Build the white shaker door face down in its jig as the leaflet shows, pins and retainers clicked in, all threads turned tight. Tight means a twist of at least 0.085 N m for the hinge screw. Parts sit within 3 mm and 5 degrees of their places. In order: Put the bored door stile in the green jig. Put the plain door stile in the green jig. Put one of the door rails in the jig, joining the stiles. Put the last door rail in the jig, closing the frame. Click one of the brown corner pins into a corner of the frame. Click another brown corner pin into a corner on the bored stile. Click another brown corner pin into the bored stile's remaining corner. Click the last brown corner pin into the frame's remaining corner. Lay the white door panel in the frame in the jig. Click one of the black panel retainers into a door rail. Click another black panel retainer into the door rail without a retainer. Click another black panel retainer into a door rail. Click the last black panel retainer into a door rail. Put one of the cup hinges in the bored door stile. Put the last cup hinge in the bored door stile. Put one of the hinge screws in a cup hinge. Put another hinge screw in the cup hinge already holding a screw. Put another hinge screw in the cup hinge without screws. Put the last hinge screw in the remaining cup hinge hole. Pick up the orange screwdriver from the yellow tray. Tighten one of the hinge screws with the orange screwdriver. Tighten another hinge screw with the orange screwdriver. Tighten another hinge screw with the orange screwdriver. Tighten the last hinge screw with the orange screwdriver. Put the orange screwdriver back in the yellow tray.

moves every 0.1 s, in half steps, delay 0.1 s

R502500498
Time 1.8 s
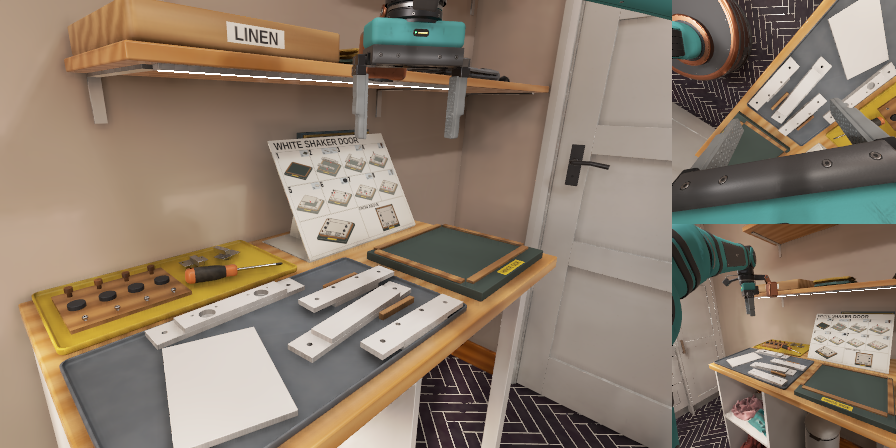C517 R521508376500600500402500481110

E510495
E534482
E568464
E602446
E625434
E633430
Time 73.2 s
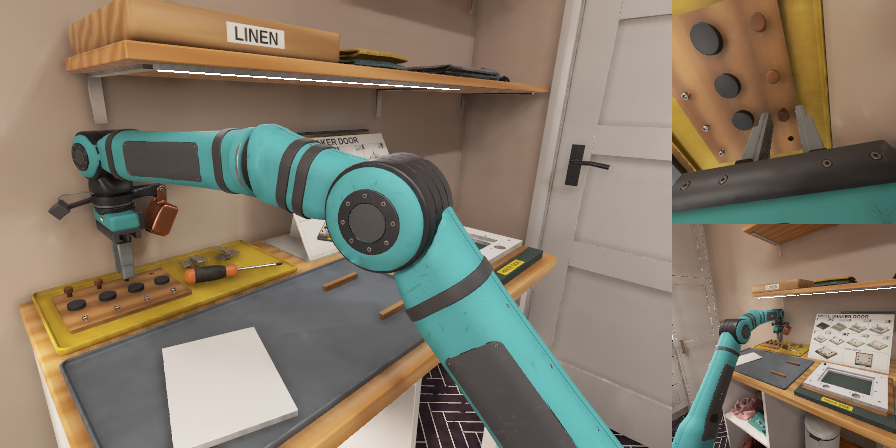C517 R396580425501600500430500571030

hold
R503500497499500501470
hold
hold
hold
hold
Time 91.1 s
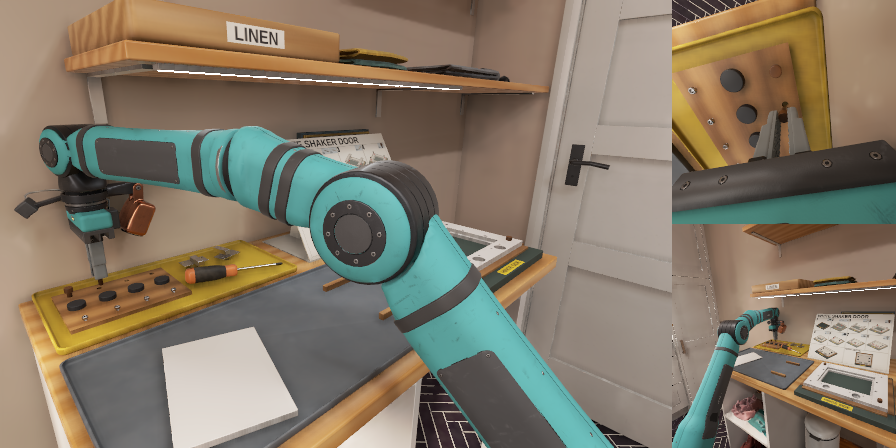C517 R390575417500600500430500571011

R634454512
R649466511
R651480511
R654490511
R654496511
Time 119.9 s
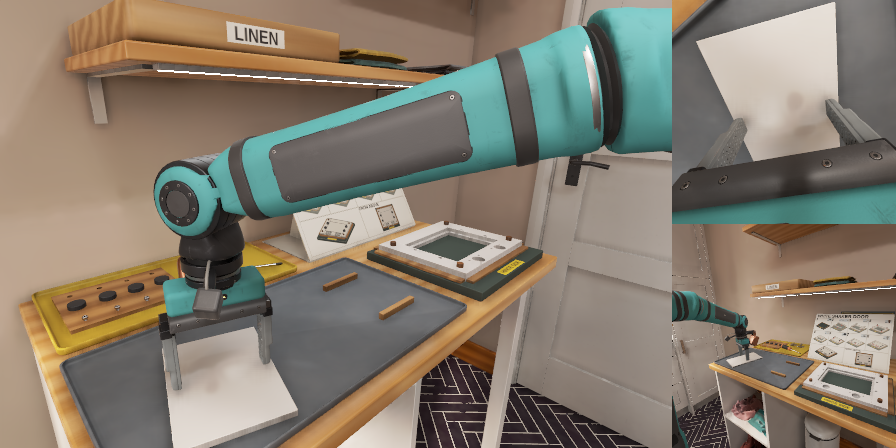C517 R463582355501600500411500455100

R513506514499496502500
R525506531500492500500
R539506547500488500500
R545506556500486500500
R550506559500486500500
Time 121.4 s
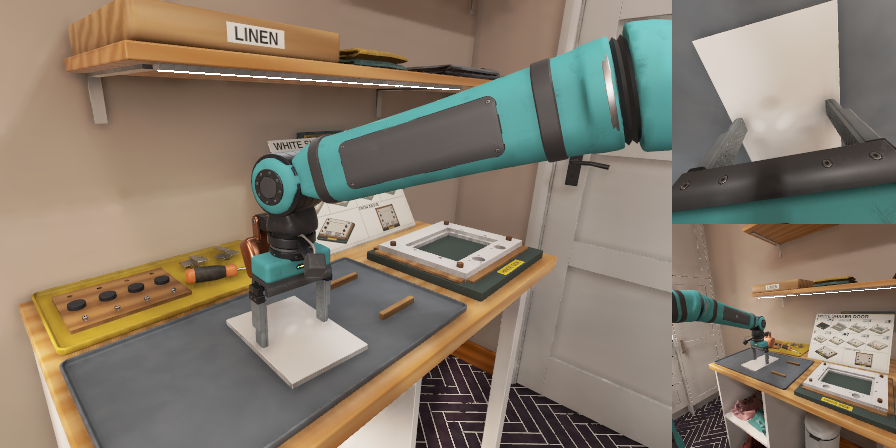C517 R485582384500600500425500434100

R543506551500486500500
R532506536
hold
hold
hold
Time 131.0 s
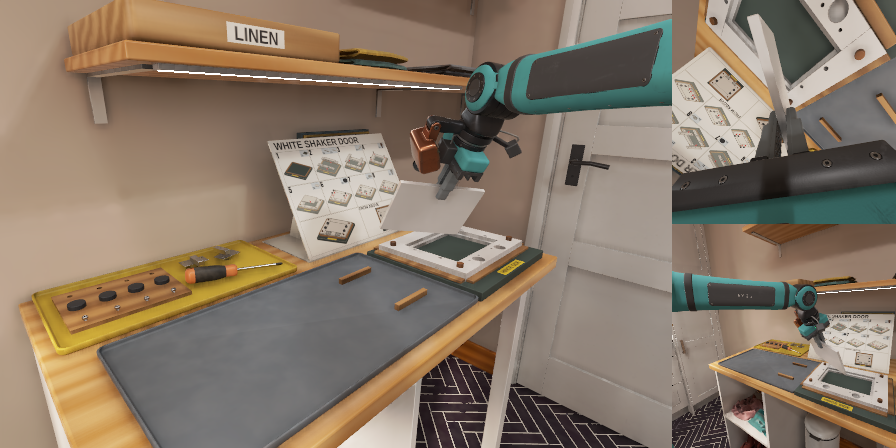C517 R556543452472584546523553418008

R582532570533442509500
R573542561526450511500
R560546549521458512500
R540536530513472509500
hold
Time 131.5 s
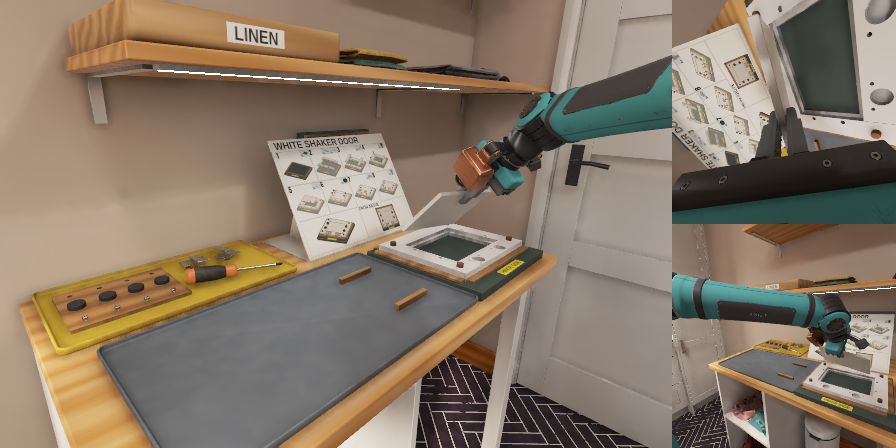C517 R570550464450572547544568442008

R507508503504494501500
hold
hold
hold
hold
hold
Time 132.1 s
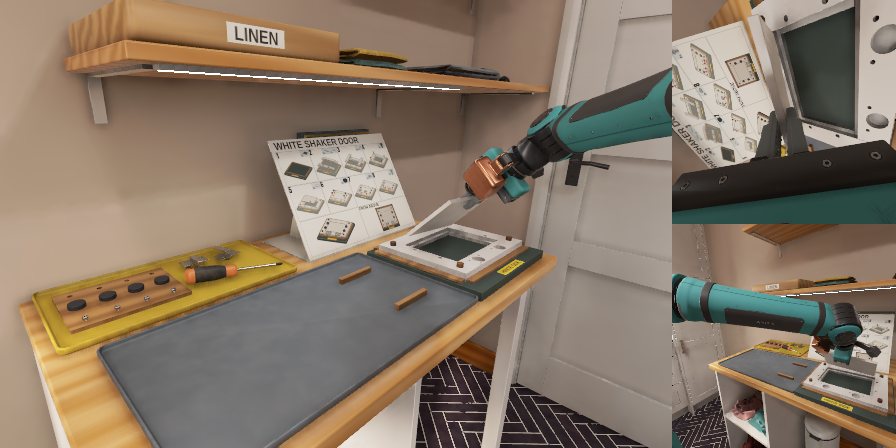C517 R572552465447571547546570446008

R500500497
R498502496
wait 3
R500506497
R501514496
R501520496
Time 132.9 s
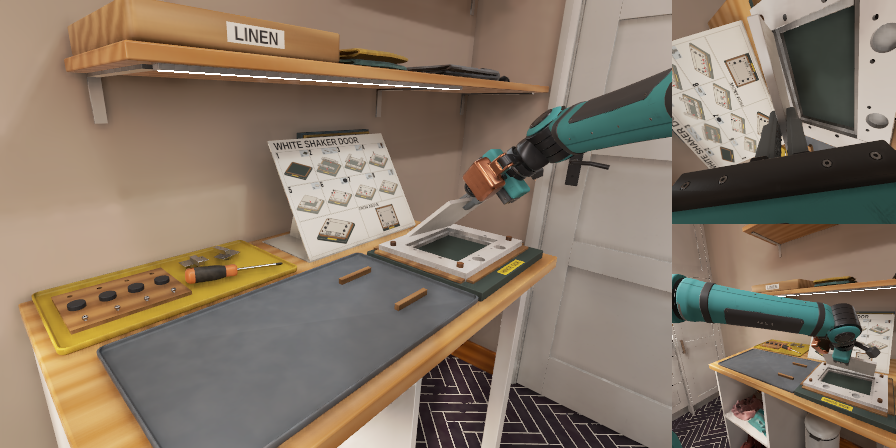C517 R572553465447571547546570446008

R503522497
R504516501
R507508504
R507504504
R504502501
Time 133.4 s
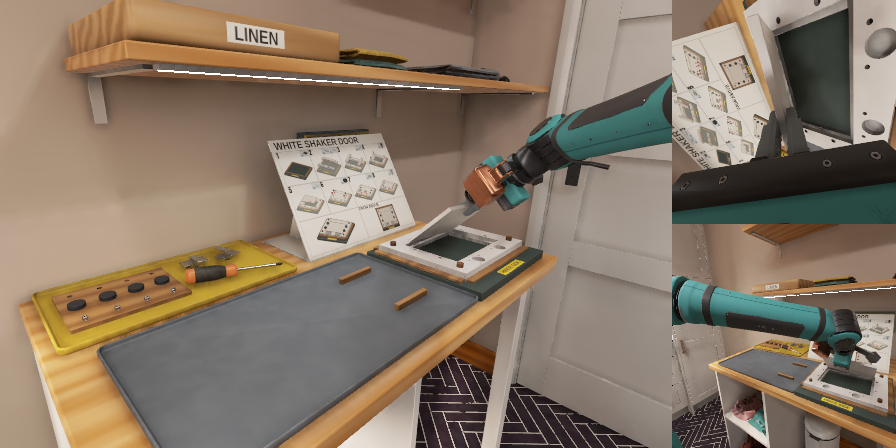C517 R573556465447571547546570446008

R497506497507500495500
R490510494512500489500
R487510494512500489500
R487508496
R490506499
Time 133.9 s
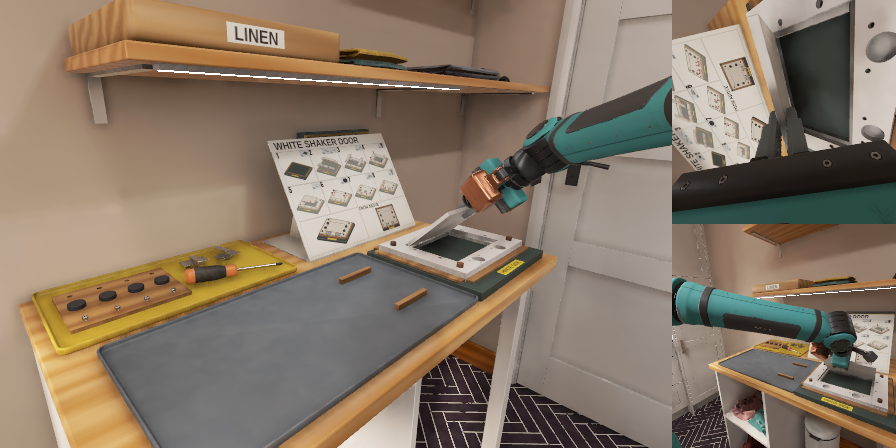C517 R571557465450571550550571449008

R493506501
R496506501
R499508499
hold
hold
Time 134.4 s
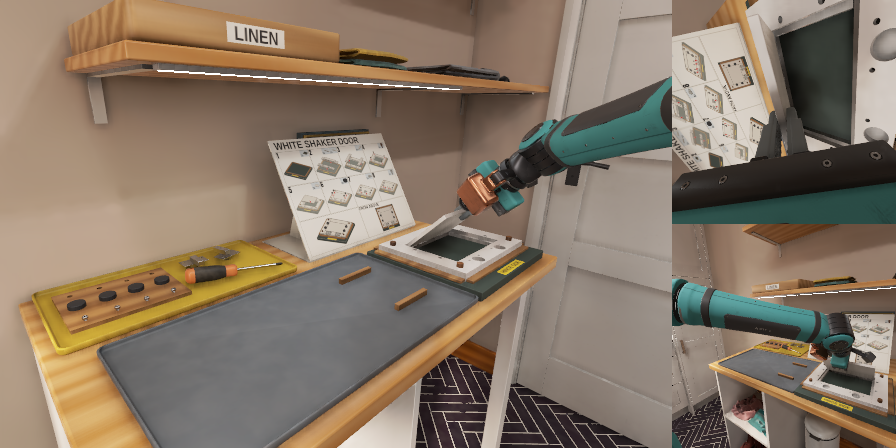C517 R571558465450571551550571450008

hold
hold
R499504499499500499540
R499504499499500499540
R499504499499500499540
hold
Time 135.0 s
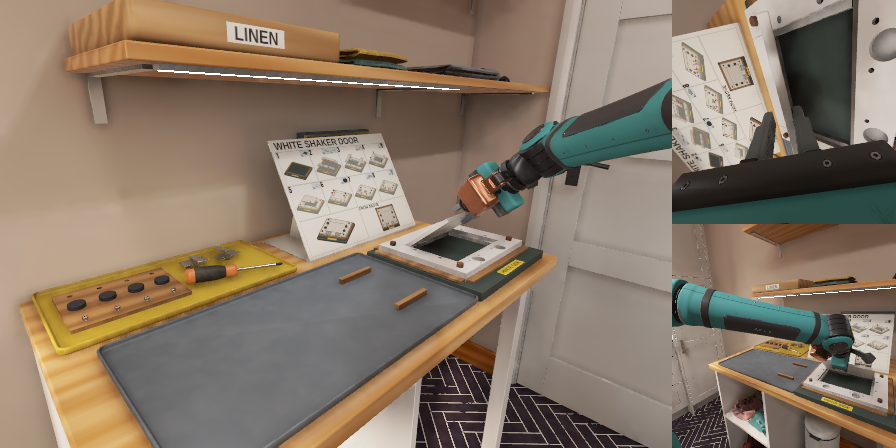C517 R570559465450571550550571450045

hold
hold
R503506494496500496500
R511516489486500486500
R518528481477500478500
R521538479470500471500
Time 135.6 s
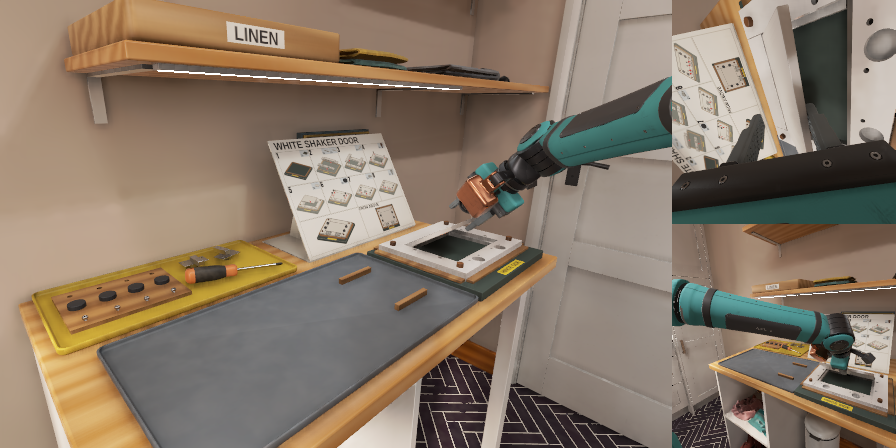C517 R571561464454576546553565446052

R520544477467500468500
R517546480466500466500
R515542484469500469500
R513538487472500472500
R510532490476500476500
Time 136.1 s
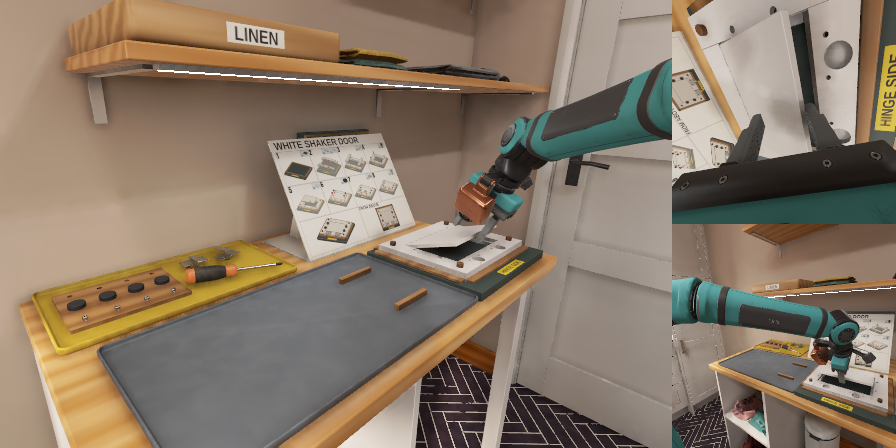C517 R575569461472592528564540435052

R507530493480500477500
R504524496484500482500
hold
hold
hold
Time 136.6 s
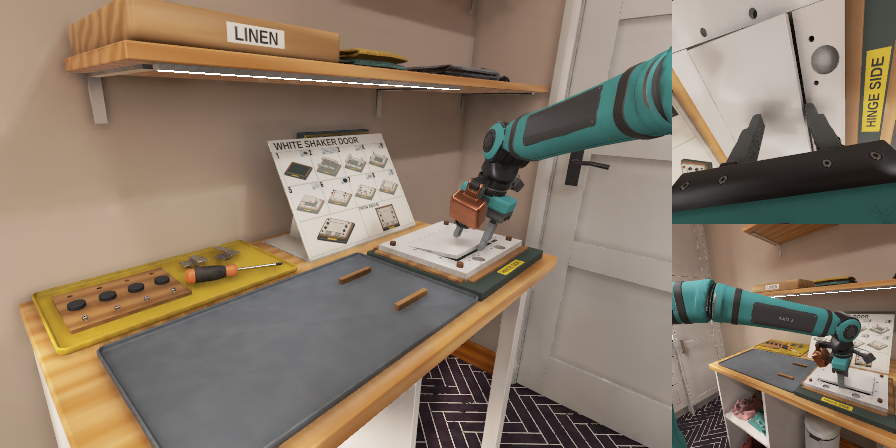C517 R576573460482597519568526431052

hold
R503500494
R504500493
R507500490
R508498491
R507488493
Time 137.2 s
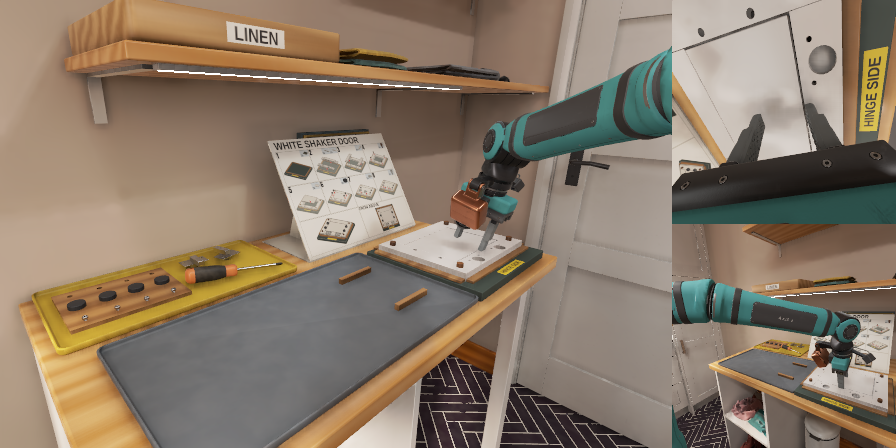C517 R576573459482597519568526431052

R506478494
R503468494
R501466496
R501474496
hold
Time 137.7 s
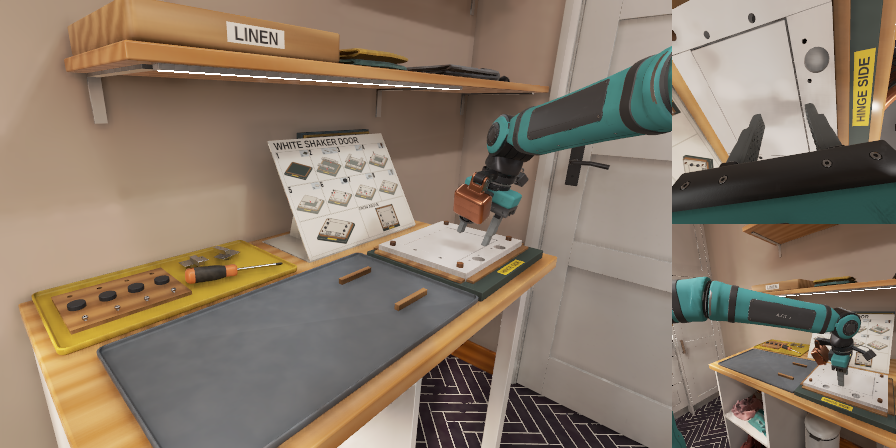C517 R577569459482597519568526431052

hold
hold
hold
R470500493499500499492
R438500486
R397500476497500497500
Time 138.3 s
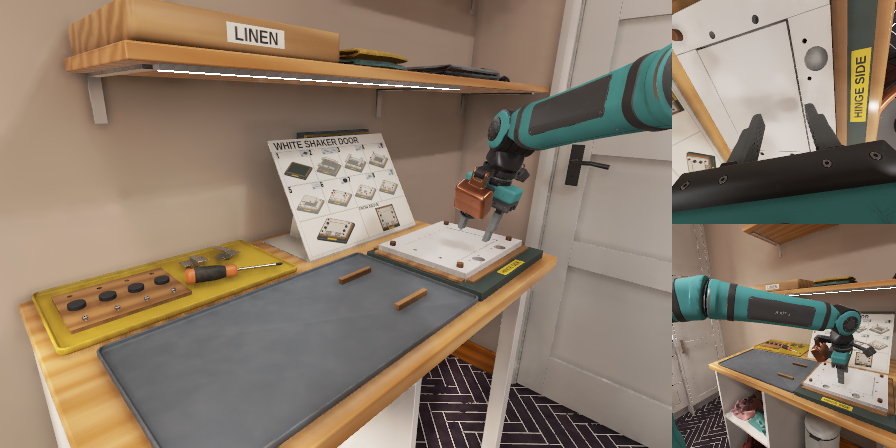C517 R576567458482597518568525431044

R373500469496500496500
R358500467494500497500
R351500465494500497500
R349500465494500497500
R348500466496500496500
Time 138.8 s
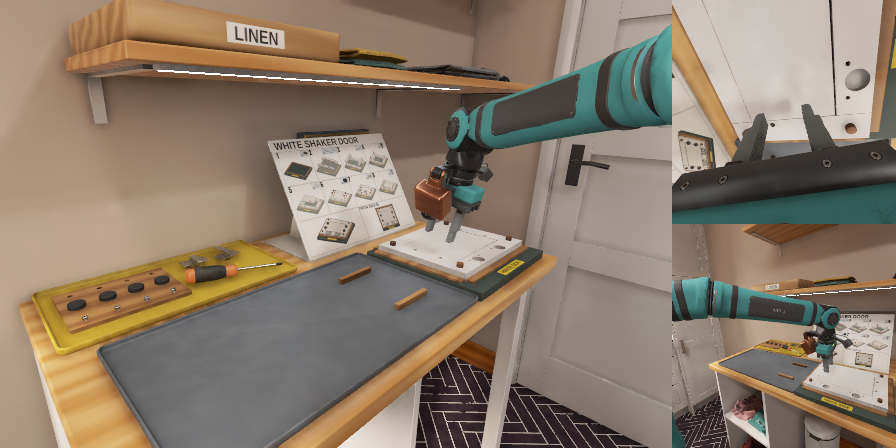C517 R551567453485598515569521430044

R348500466496500496500
R348500466496500496500
R348500466494500497500
R347500465494500497500
R348502466494500497500
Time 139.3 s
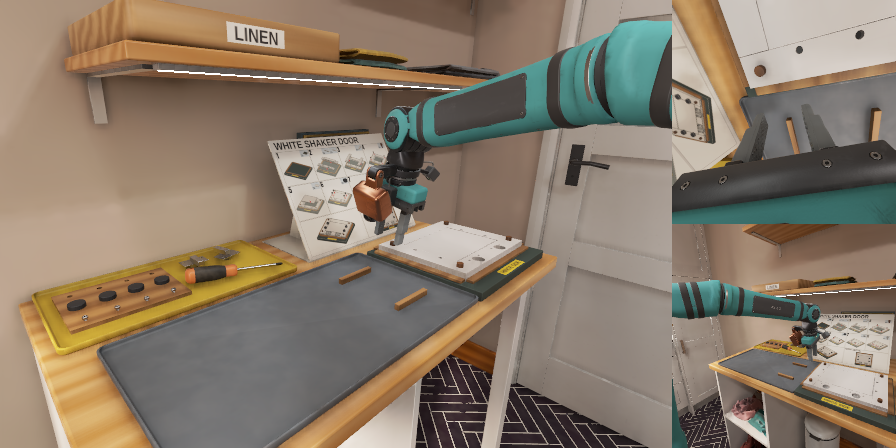C517 R522567447489599512569517430044

R347500465494498497500
R347502465494498497500
R350500465494500497500
R348500466496500496500
R351500465496500496500
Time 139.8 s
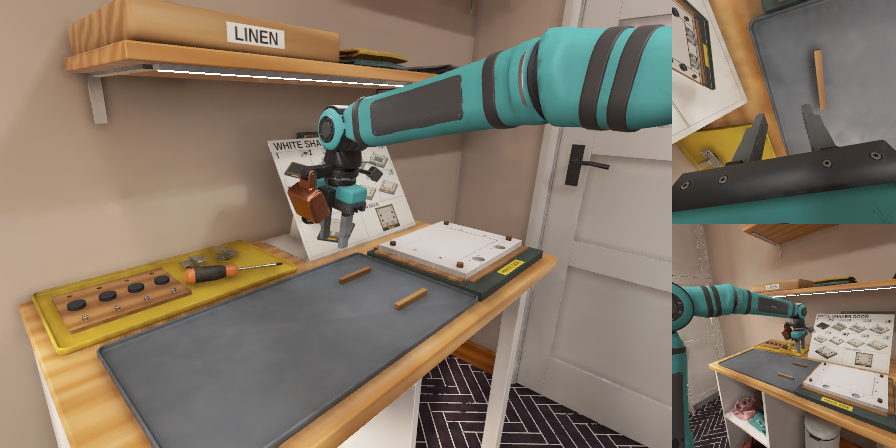C517 R492567440492599509570512429044

R348500466496500496500
R348500466494500497500
R348500466494500497500
R351500466494500497500
R351500466494500497500
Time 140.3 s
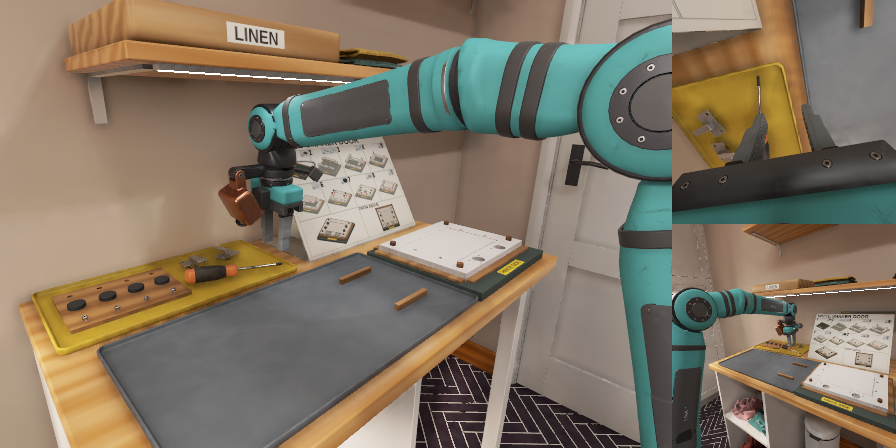C517 R463567434495600506570507429044

R351502466496500496500
R351506466496500496500
R353512465496500496500
R354524466494500497500
R362536469494500497500
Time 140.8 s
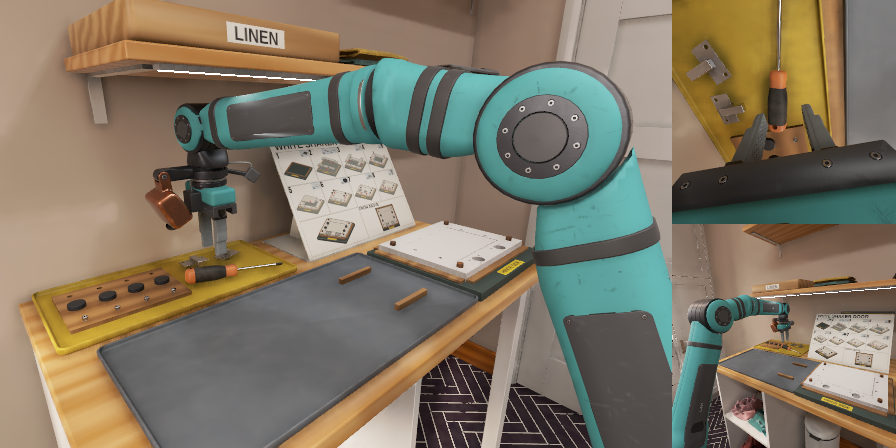C517 R433568428499600503570503429044

R387548473
R415550478497498497500
R450538485
hold
hold
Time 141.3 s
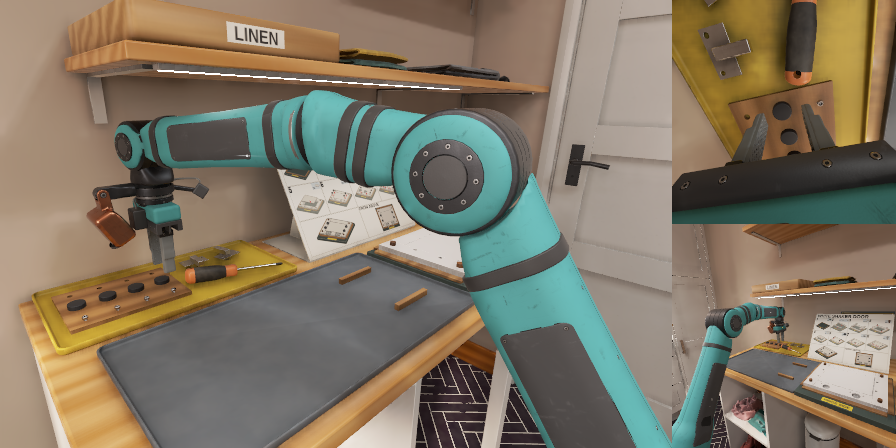C517 R414576423501600500570499429044

hold
hold
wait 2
R504498501
hold
hold
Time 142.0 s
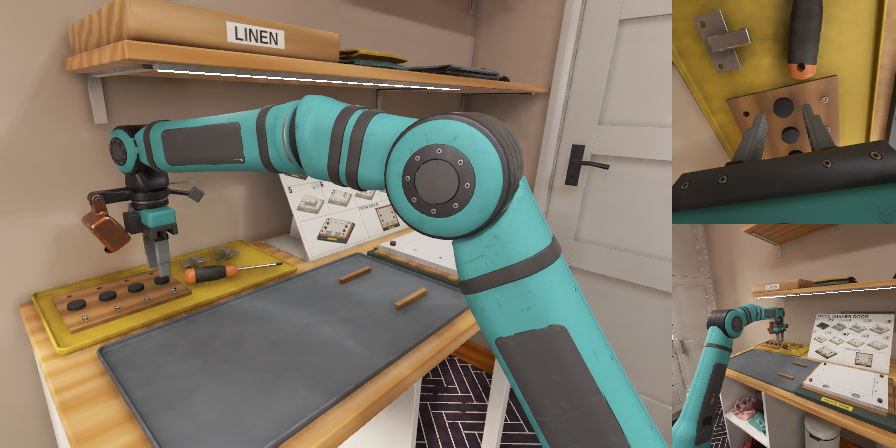C517 R414577423501600500570500429044

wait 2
R503510500
R503520500
R503530500
R501532499
R503522497
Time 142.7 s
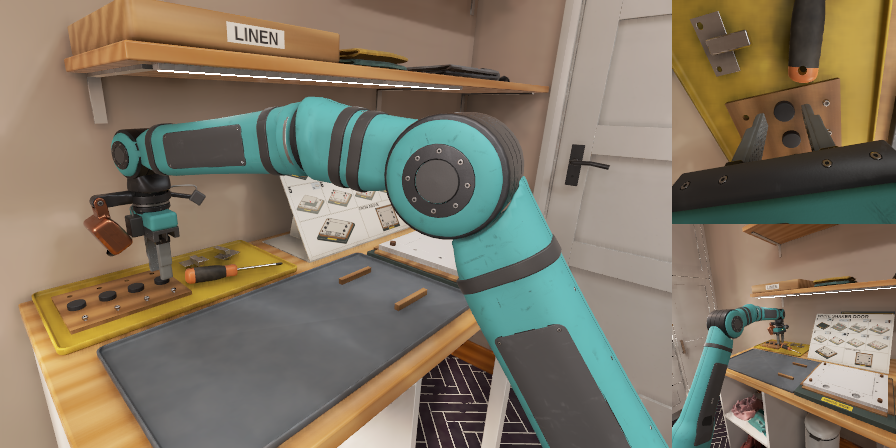C517 R414580424501600500570500429044

R503512497
hold
hold
R501500499499502501460
R501500499499502501460
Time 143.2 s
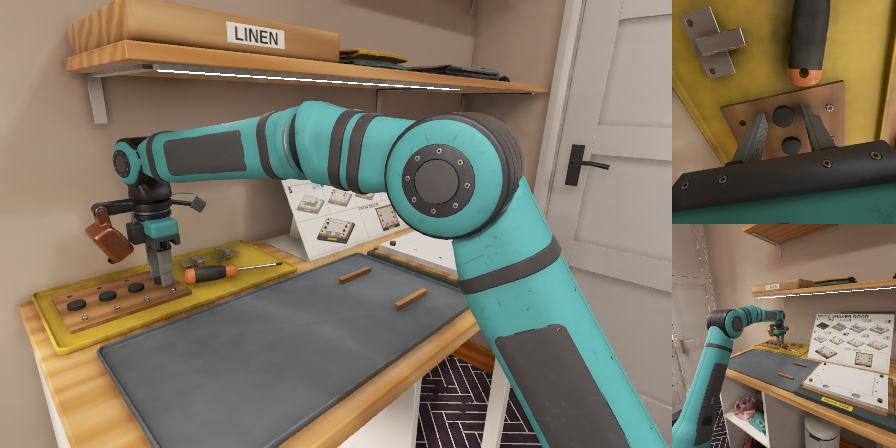C517 R414582423501600500570500429040

R501500499499500501471
R501500499501500501500
hold
hold
R501500499500500500500
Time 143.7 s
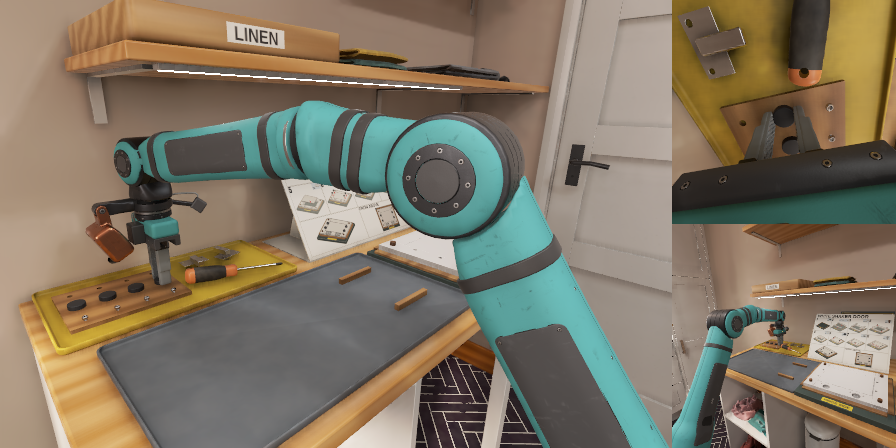C517 R414582423500600500570500429025

hold
hold
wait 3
R503490500
R506478500
R517460503
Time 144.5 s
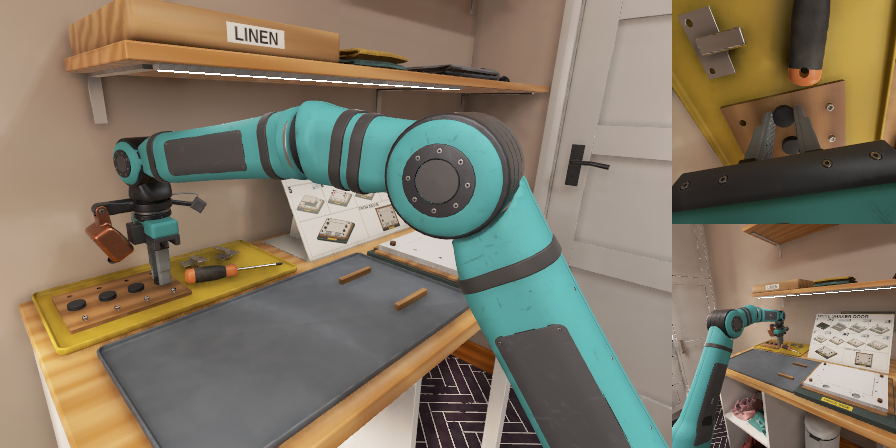C517 R414582424500600500570500429025

R537448505
R568440514
R596436519
R620444526
R635456532
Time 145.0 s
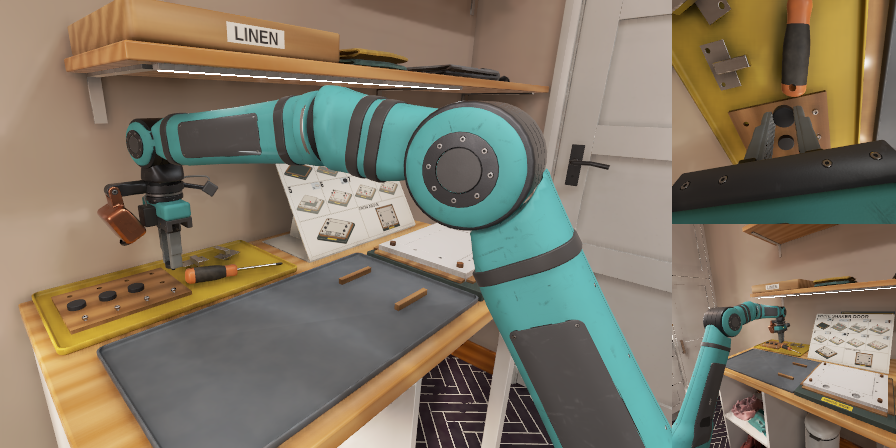C517 R424572426500600500570500429025

R642472533
R644484533
R646492532
R646496531
R647498533
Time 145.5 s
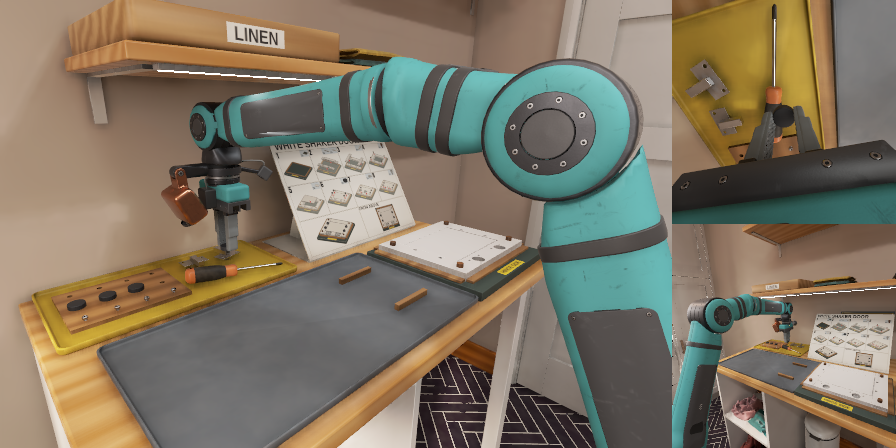C517 R451567432500600500570500429025

R647498533
R647498533
R647498533
R649500531
R647500533
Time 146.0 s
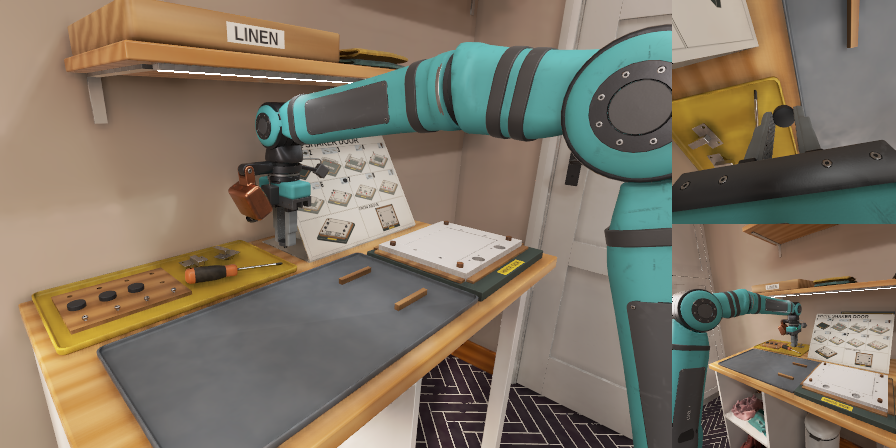C517 R479567439499600500570500429025

R646500532
R646500531
R646500532
R647500533
R647500533
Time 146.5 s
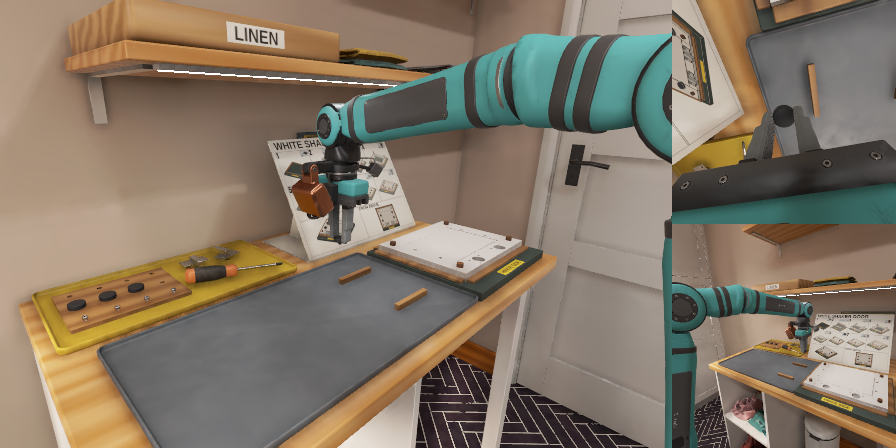C517 R507567446499600500570500429025

R647502533
R646506532
R639512530
R618520526
R592524521
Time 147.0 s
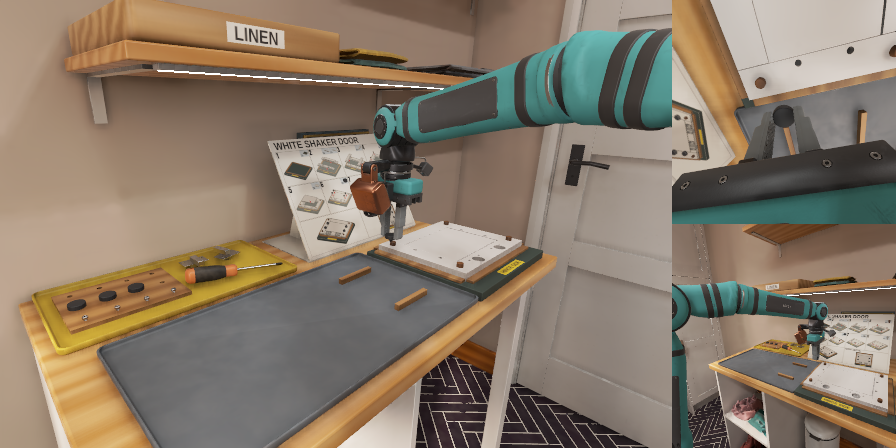C517 R535568452499600500570500429025

R555520512
R528514505
hold
hold
hold
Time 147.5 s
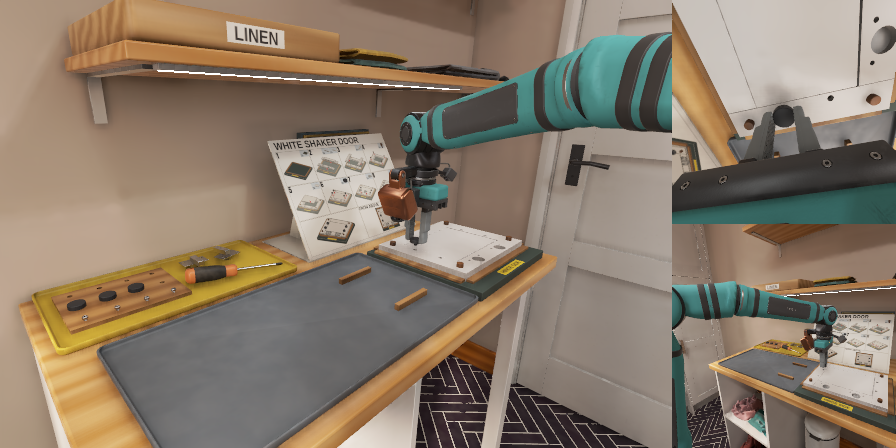C517 R544571454500600500570500429025

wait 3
R499500499
hold
hold
R500508497
R500514497
R500518497
R501518499
R501518499
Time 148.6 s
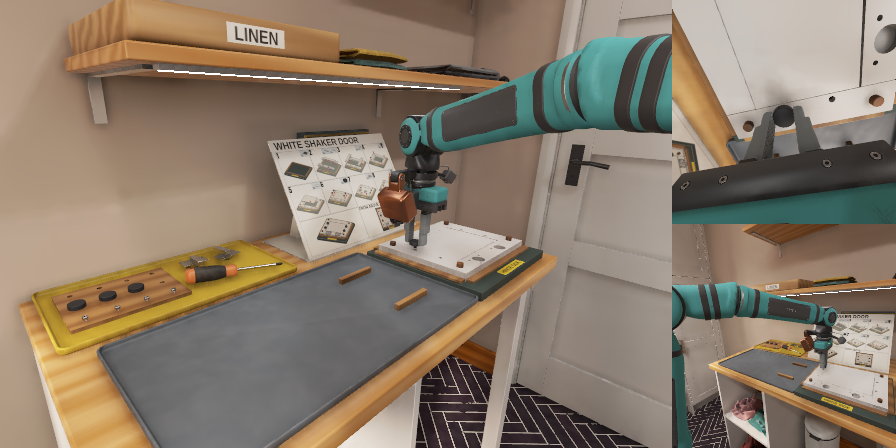C517 R544573454500600500570500429025

R501518499
hold
hold
R500504497
hold
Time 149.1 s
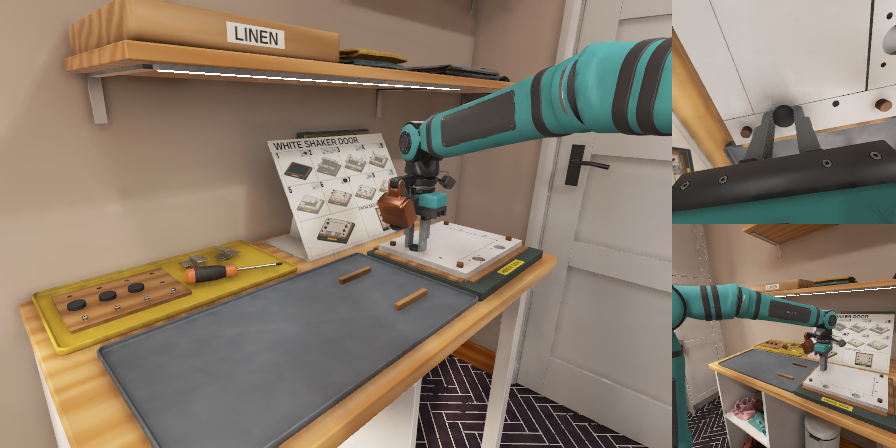C517 R544575454500600500570500429025

hold
R500508497
R500512497
R500518497
R500522497
R500528497
R500530497
R500532497
R500528497
R500520497
R500512497
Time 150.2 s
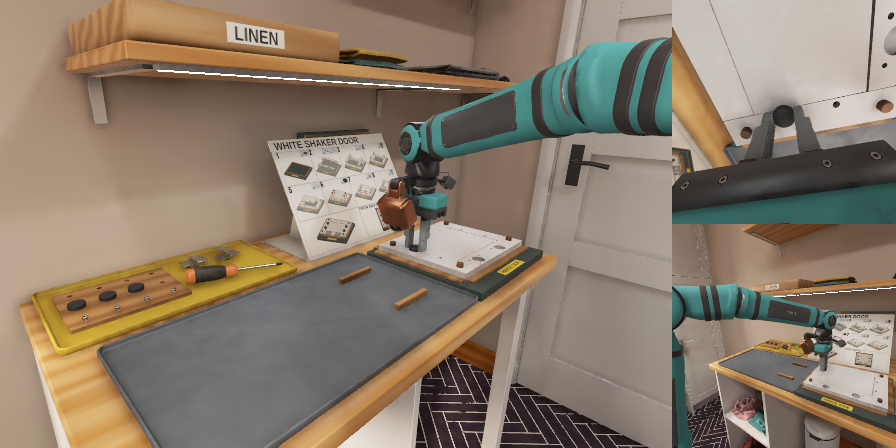C517 R544575455500600500570500429025

R500506497
R500502497
R500500497
R500498497
hold
hold
R500498497500500500510
R500498497500500500508
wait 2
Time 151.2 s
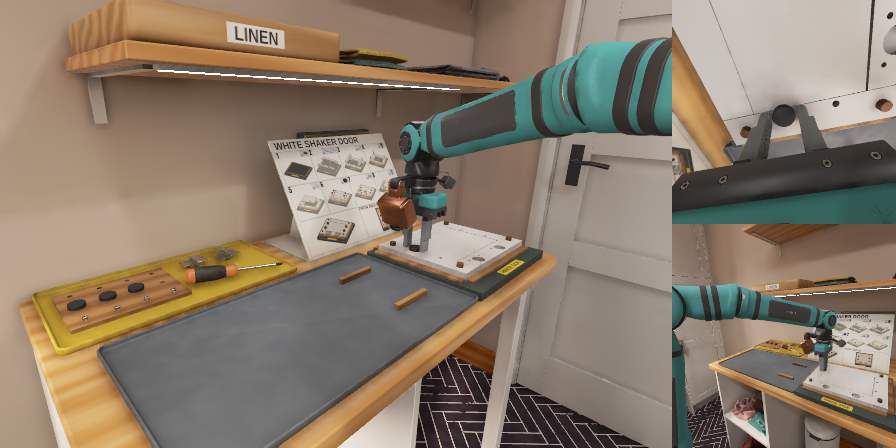C517 R544575454500600500570500429033

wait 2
R500488497
R497478497
R476470490
R449472483
R411478474
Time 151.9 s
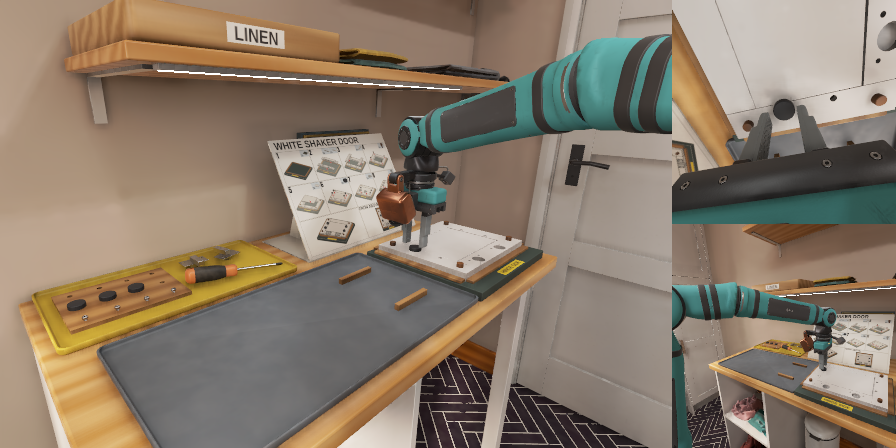C517 R541571453500600500570500429033

R382484466500500500511
R362490460
R353496456
R350498456
R350500456
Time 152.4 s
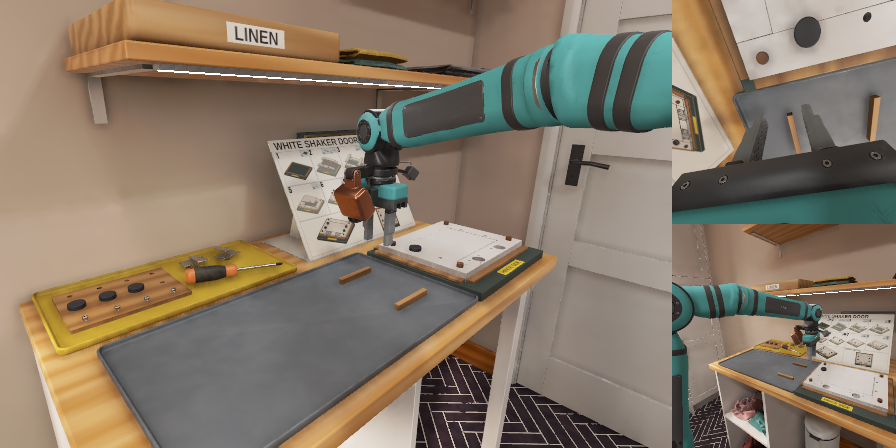C517 R516569447501600500570500429044

R350502456
R351500455
R350500453
R348500455
R348500455
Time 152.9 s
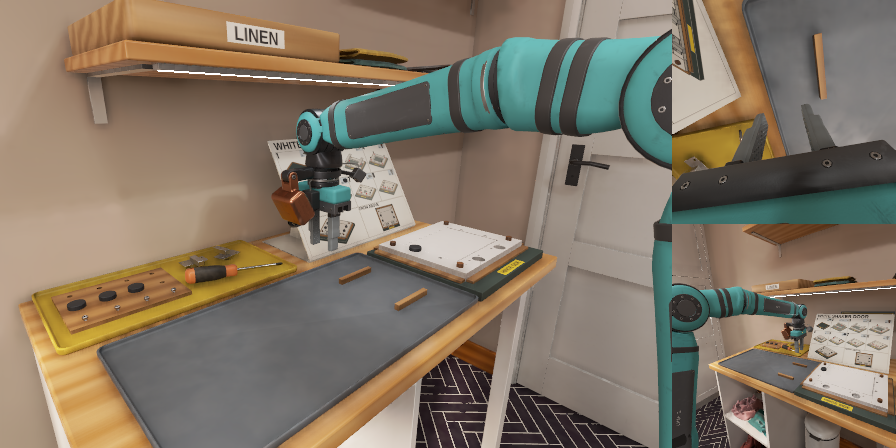C517 R487569438501600500570500429044

R350502456
R351500455
R351502455
R350500456
R350500456
